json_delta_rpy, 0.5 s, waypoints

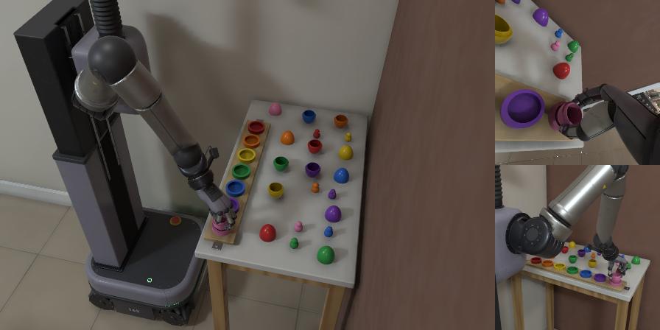R 412 -281 868, -1 -1 -100, 86 -51 0, 37, tips 13 13 104, 20 62 105, 6 62 105, -9 36 47. Base. Camera 646 -999 1796, -16 70 -70, 97 23 0

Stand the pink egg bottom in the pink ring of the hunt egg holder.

{"arm": {"position": {"x": 0.3, "y": 0.1, "z": -6.6}, "rotation": {"roll": -0.1, "pitch": 0.0, "yaw": 0.0}, "grip": 0.56, "thumb": {"thumb_x": -0.1, "thumb_y": -4.9, "thumb_z": 0.0}, "index": {"index_x": 0.2, "index_y": 4.5, "index_z": 0.0}, "middle": {"middle_x": 0.0, "middle_y": 4.7, "middle_z": 0.2}, "ring": {"ring_x": 0.0, "ring_y": 0.0, "ring_z": -0.1}}, "base": {"forward": -0.2, "left": -0.2, "turn_left": 0.0}}
